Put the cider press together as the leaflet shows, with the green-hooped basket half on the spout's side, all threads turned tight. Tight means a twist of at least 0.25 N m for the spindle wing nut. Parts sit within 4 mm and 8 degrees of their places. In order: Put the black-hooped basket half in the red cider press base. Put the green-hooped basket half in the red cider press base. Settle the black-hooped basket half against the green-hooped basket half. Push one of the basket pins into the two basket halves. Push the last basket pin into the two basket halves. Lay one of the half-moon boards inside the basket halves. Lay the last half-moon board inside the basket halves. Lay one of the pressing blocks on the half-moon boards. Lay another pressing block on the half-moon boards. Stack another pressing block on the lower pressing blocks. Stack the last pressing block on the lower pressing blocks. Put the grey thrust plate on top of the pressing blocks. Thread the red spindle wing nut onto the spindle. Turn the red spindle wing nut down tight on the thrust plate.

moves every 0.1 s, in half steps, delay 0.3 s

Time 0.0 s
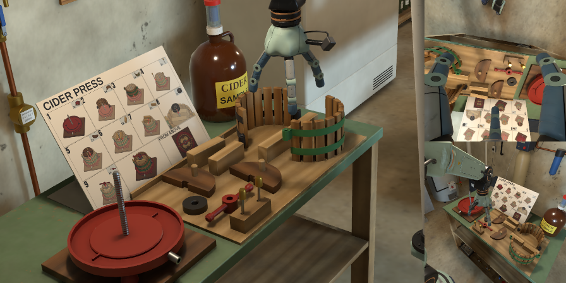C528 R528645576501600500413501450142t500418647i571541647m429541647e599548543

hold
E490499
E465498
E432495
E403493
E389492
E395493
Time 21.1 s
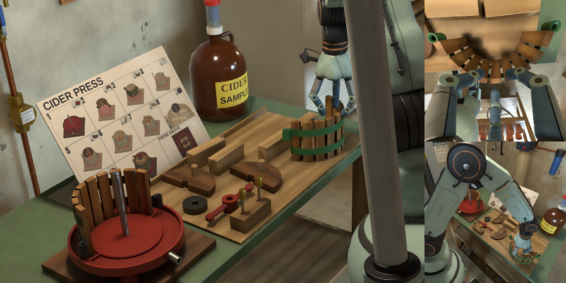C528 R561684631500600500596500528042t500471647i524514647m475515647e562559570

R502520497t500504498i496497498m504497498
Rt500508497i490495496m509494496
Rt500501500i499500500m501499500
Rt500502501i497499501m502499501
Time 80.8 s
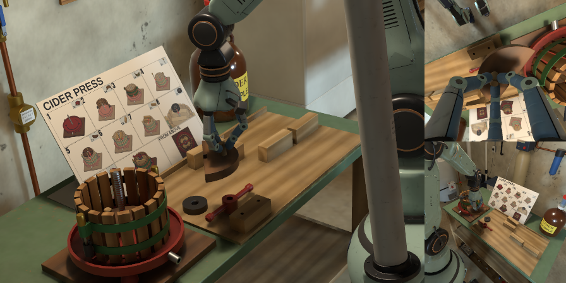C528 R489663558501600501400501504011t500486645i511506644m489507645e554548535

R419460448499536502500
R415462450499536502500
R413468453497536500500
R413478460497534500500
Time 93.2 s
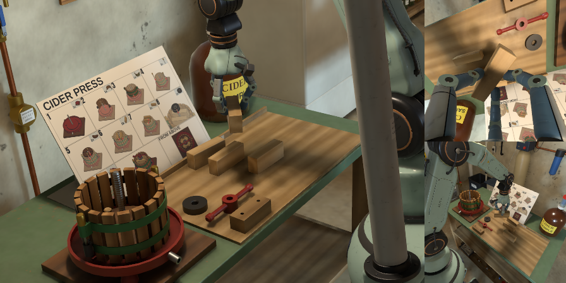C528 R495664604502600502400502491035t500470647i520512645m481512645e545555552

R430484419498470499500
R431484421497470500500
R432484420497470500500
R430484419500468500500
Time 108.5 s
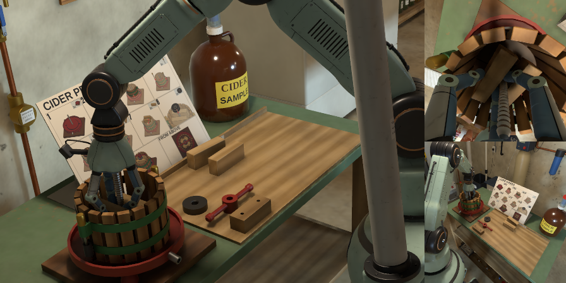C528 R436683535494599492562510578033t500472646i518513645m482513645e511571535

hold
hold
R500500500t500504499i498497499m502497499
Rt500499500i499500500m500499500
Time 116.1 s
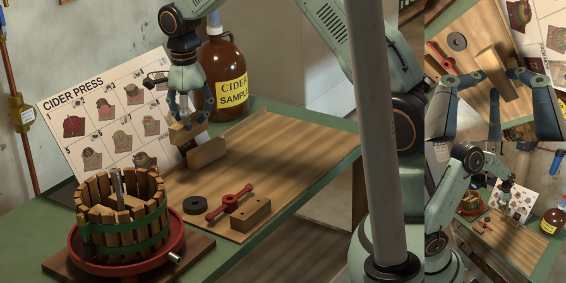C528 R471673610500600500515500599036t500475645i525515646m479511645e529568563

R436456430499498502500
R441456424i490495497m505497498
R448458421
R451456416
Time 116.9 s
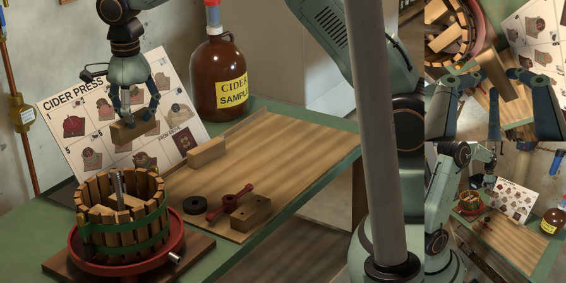C528 R444654579499600501514499599035t500476645i525515646m479509645e522566548

R473512403m506501499
R480528407
R486538416i491493496
R491534440500500503500
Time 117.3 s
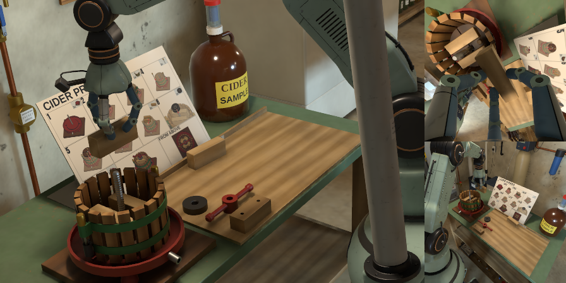C528 R437651558498600501514499599035t500476645i525515646m479509645e520565541

R497524463
R500512483m505501498
hold
R500500500
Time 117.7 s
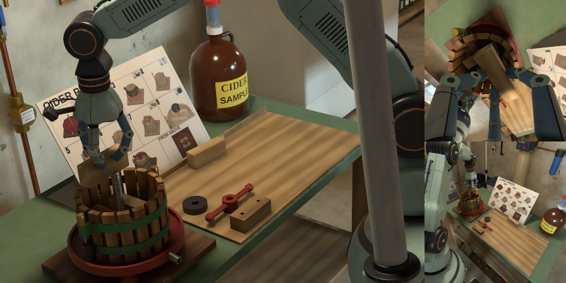C528 R434658543497600502514499599035t500476645i526514646m480510645e517567535

Ri490495496m505499498
R500502500
R504514498
R510528497
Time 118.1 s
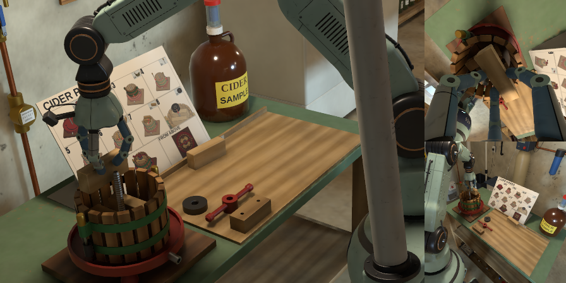C528 R434659541497600501514499599035t500476645i526514646m480510645e517567534

R507542497
R503550500i491494497
R500542500
R500528500
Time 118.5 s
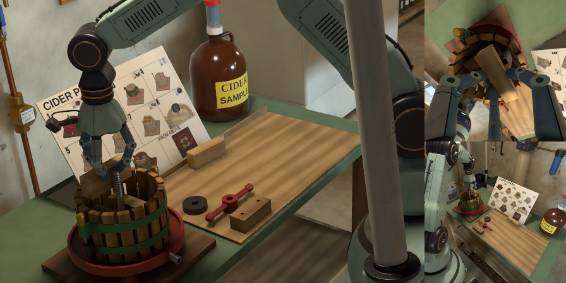C528 R435664541497600501514499599035t500476645i525514646m480509645e516567534

R500518500
R500514500m505501499
R500508500
hold
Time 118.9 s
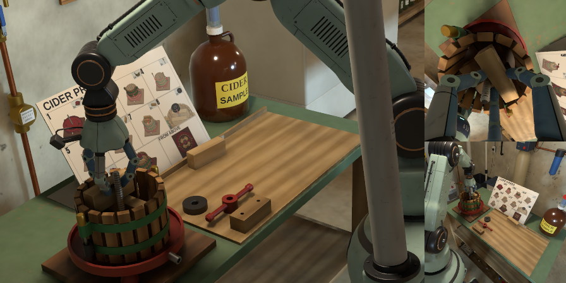C528 R435672541497600501514499599035t500476645i526514646m480509645e514569535

hold
Rt500502499i495497498m503500499
Rt500499500i499500500m500499500
Rt500498500i502501500m498501500
Rt500496500i503502500m496503500
Rt500492501i505503500m492506501
Rt500491501i505503500m492507501
Rt500494501i502501500m494505501
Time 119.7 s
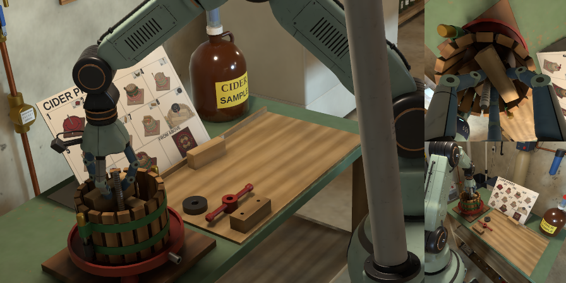C528 R435673541497600501514499599037t500475645i527515647m479509645e513570535

Rm497503501
Ri499500500m498502501
hold
hold
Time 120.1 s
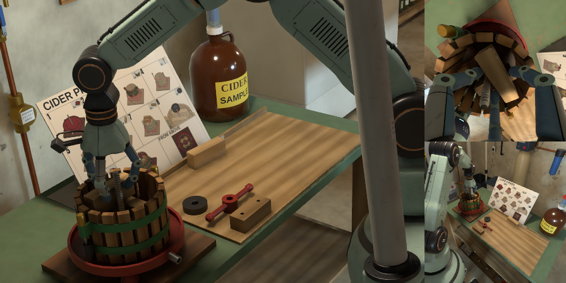C528 R435673541497600501514499599053t500466646i532518647m472515645e513570535

R500480500
R500458500
R502442501
R504436508501498498500t500499500m499501500
R512430528501492498500
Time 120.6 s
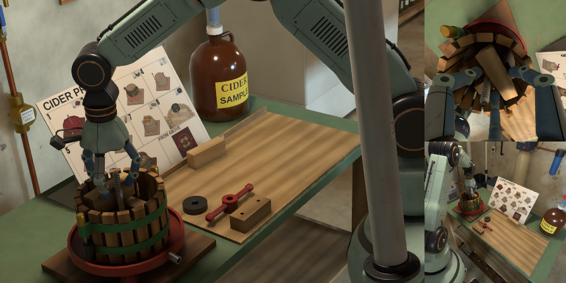C528 R435670541497600501514499599054t500465646i531518647m470517646e514569535

R522432552500486500500
R534462576500480500500
R541496591501476498500
R543522594502474497500
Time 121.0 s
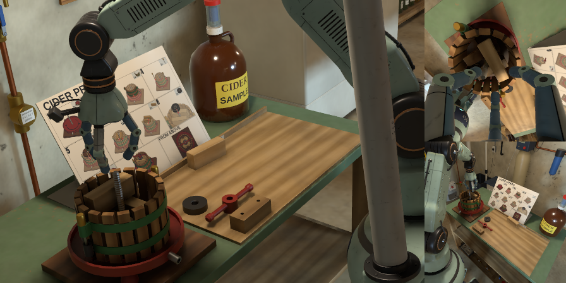C528 R437656545497600502510499599055t500465646i531518647m469518646e519565535

R540532592501476498500
R541536591501476498500
R543538594501476498500
R543538594501474498500
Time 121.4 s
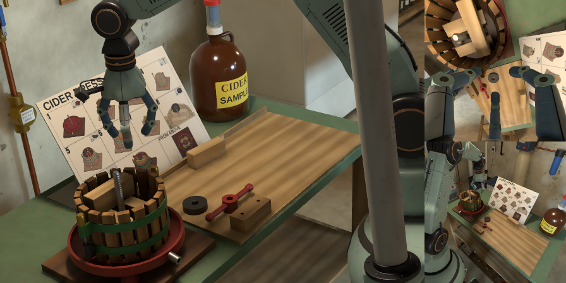C528 R446656564497600501492499600055t500465646i531518647m469518646e525562541

R542538593501474498500
R541538591501476498500
R541538591501476498500
R541536591501476498500
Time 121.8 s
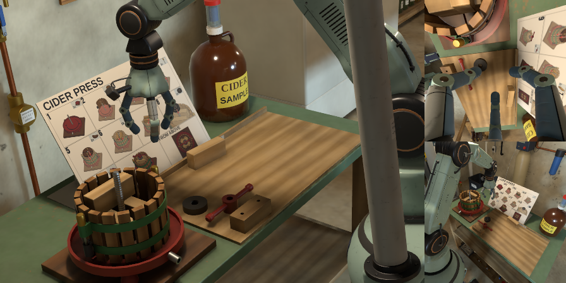C528 R455664584498600500473499596055t500465646i531518647m469518646e526564549

R543536592503476500500
R543538592503476500500
R541538591501476498500
R541542591501476498500
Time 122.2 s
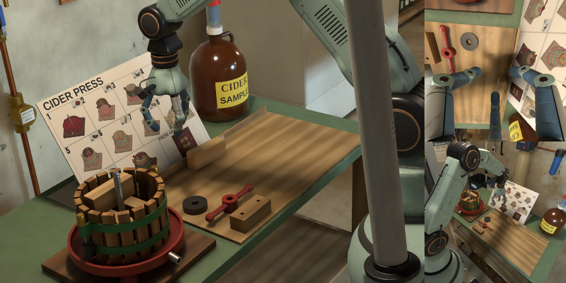C528 R465673606499600500454500589055t500465646i531518647m469518646e526569561

R539548587501476498500
R534556573500480500500
R529562560502484501500
R517556539503490500500
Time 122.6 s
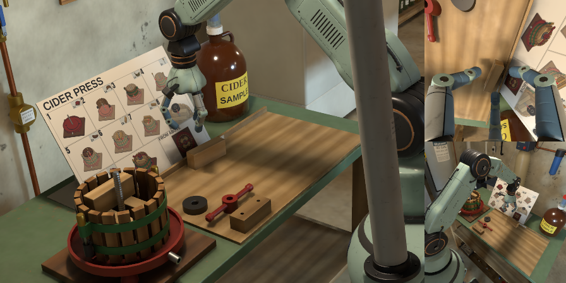C528 R473681624500600499440500580055t500465646i531518647m469518646e526574569

R507542517
R502522504502498501500
R502506501
hold
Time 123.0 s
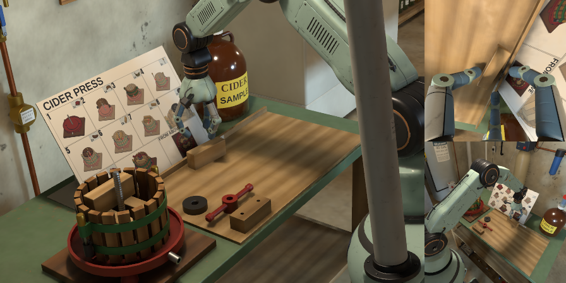C528 R478694635500600499432501574055t500465646i531518647m469518646e525585579

hold
R500518500
R502534501t500503500i497498500m503498500
R500538503i495497499m504498499
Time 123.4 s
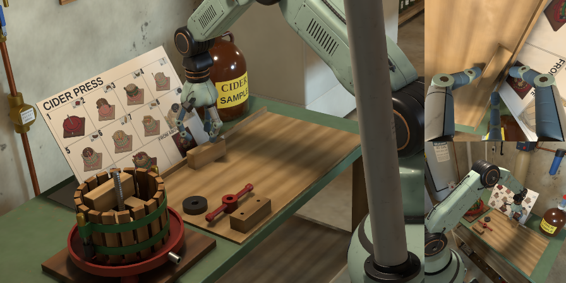C528 R478695635500600500432500573055t500465646i531518647m469518646e525585580

R502534501i498499500m503498500
R500520500t500502499i496498499m504498499
Rt500499500i500500501m499500500
Rt500500501i501500500m500500501
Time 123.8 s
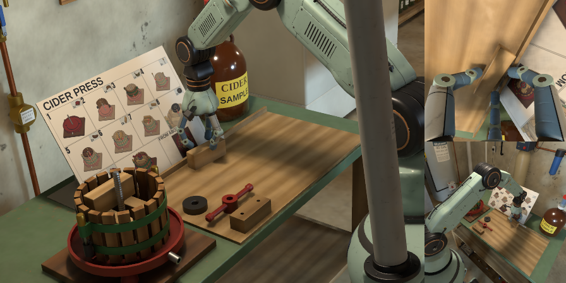C528 R478702635500600500432500573049t500467646i527516646m472516646e523589582

Rt500503501i497498501m503498501
Ri496497500
Rt500505500m505497500
Rt500505500i496497500m504497500
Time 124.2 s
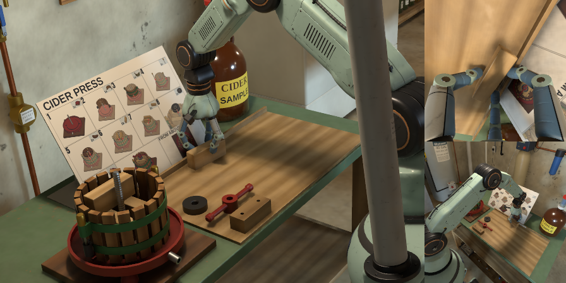C528 R478703635500600500432500573049t500467647i527516647m472516646e523589582

Rt500504498i496497498m504497498
Rt500507497i492495496m508495496
Rt500508497i490494496m509494496
Rt500509497i492494497
Rm506495497
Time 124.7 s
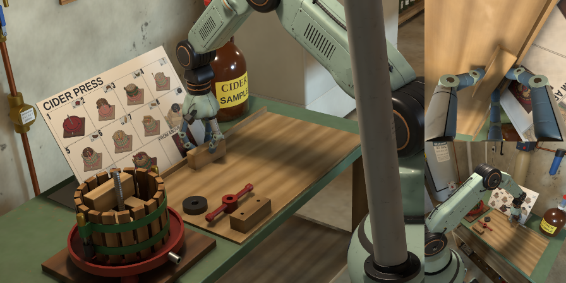C528 R478703635500600500432500573040t500471647i524514647m476514647e523589582

Rm504495498
hold
R500496500
R500478500
R500456500
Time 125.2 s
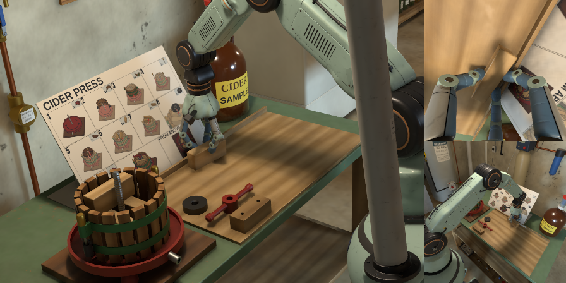C528 R478703635500600500432500573033t500471646i518513645m482513645e523589582

R500432497
R497416490
R492404477i497494498m502494499
R486404461498498499500
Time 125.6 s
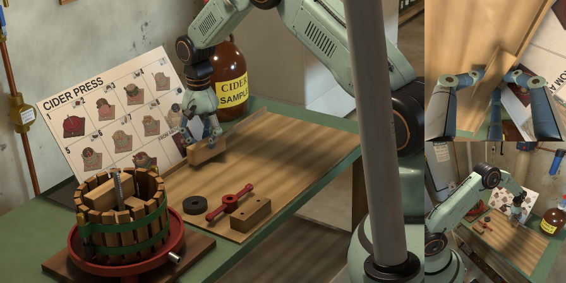C528 R478699635499600500432500573033t500471646i518513645m482513645e524586581

R478412441498496499500
R472424426498496499500
R470440415498496499500
R467452408498496499500i498493498m503494498
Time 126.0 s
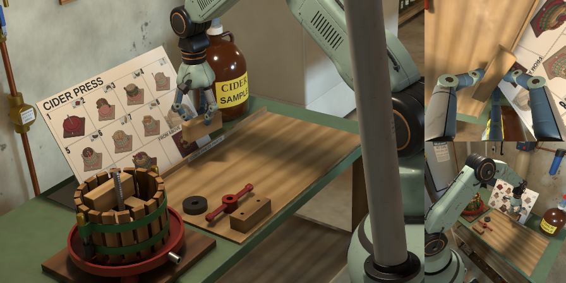C528 R476677629500600500431500573033t500471646i518513645m481513645e529573570

R467460405498496499500
R468462404498496499500
R466460400498494499500
R465460401
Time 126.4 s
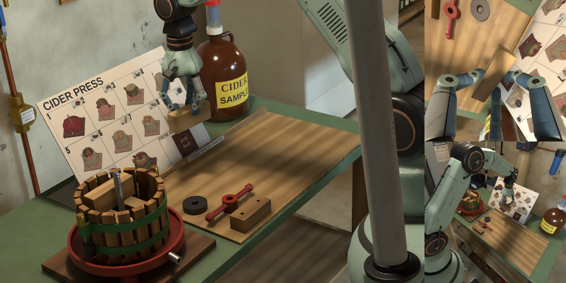C528 R470665610500600500429500571033t500471646i518513645m481513645e530565559

R466462402497496500500
R466462402496494499500m502494498
R467460405
R467462405498496499500
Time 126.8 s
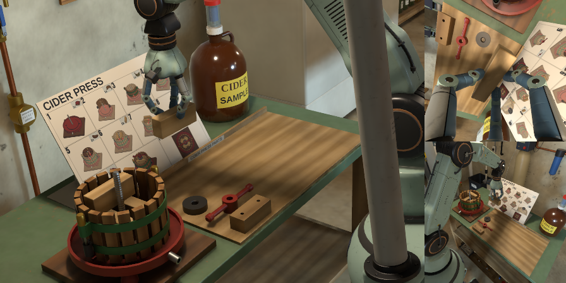C528 R463657591501600500427501569033t500471647i518512645m482513645e531561551

R466462402498496499500
R466462402497496500500
R466466402497494500500i498493498m501493498
R466472400498494499500
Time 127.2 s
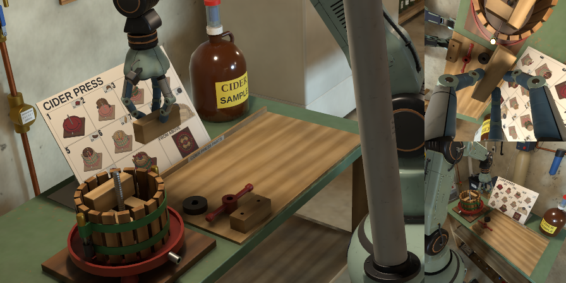C528 R456649570501600499425502566033t500471647i518512645m482512645e532558543

R467498405498496499500
R469530412497496500500i495496498m504496498
R477562435
R488580465
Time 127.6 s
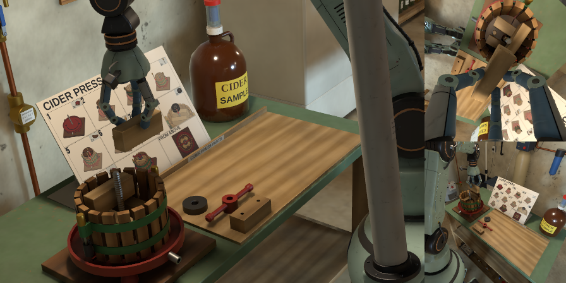C528 R448641549502600499422502563033t500471647i518512645m482512645e530558536

R495570487
R500548497
R503524500i497494498
R500508500
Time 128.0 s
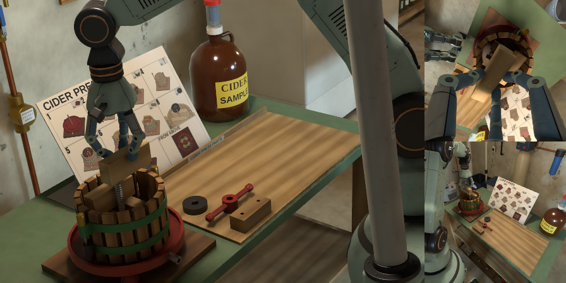C528 R444653534502600498421503562033t500471647i517513645m482513645e524561532

R500500500
hold
R499500502
R497512505
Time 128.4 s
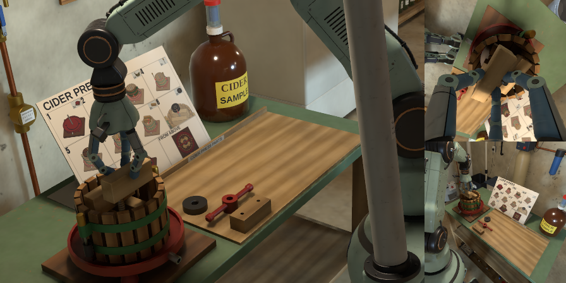C528 R443660534502600498421503562032t500471647i517513645m482513645e522562532

R494526508
R495542507498500499500
R499552502
R500542500
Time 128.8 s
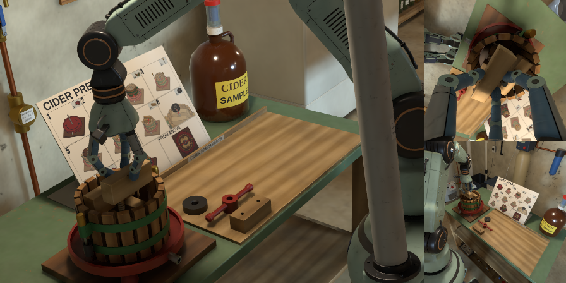C528 R443661535502600498421503562032t500471647i517513645m482513645e521563533

R500530500i498493498m503494498
R500520500
R500514500i496495498m504496498
hold
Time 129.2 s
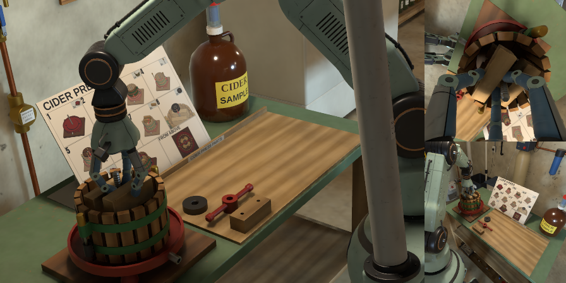C528 R442671535502600497421504562032t500471647i517513645m482513645e517566533

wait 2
Rt500507498i497496498m502496499
Rt500502500i499499500m501499500
Rt500499500i501501500m499501500
Rt500497500i503502500m497502500
Rt500495500i505502500m495502500
Rt500494500i511504501m490503501
Rt500498500
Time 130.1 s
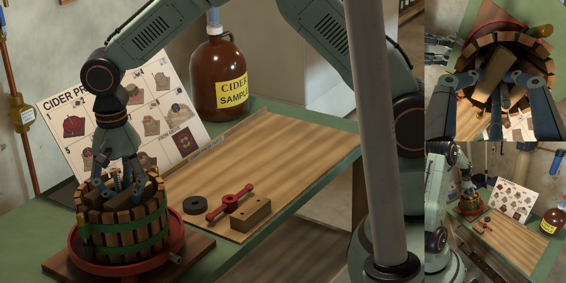C528 R442673535502600497421503562034t500470647i517514645m482514645e516567533

Ri507502501m493502501
Rm496501501
Ri502500501
hold
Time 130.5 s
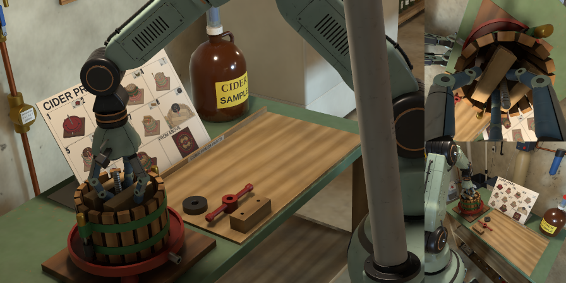C528 R442673535502600497421503562048t500465647i526517646m475516645e516567533

hold
R500480500
R501456498
R504440501500498500500
R510434503500496500500t500495500i505502500m494503501
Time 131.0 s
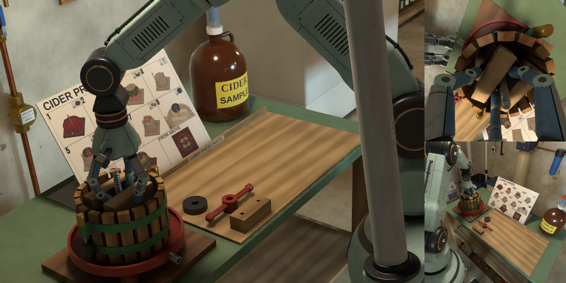C528 R442673535502600497421504562052t500466647i529517647m471517646e516567533

R537434507500486500500t500492500i507504500m492504501
R565442512502476501500i507504500m493504500
R580470522502470501500
R586498531500464500500
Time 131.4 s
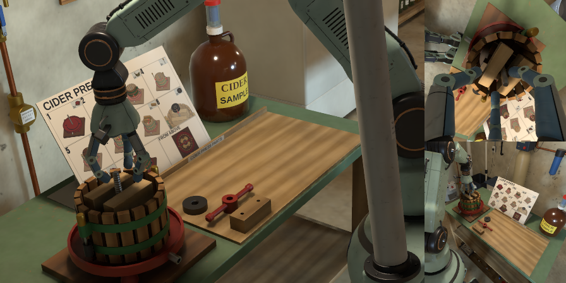C528 R444660535502600497419503559057t500464647i531518647m469518647e521563533

R577522540500462500500
R569532549502460501500
R554538558503462500500
R544540566503462500500
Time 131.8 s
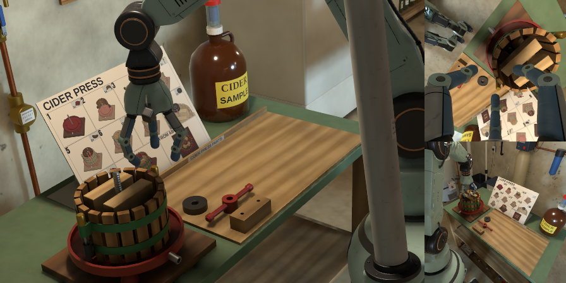C528 R462655541501600498408502538069t500458647i537521647m464521646e536554534

R532544572502462501500
R522548579502462501500
R513560582503464500500
R502570580503468500500
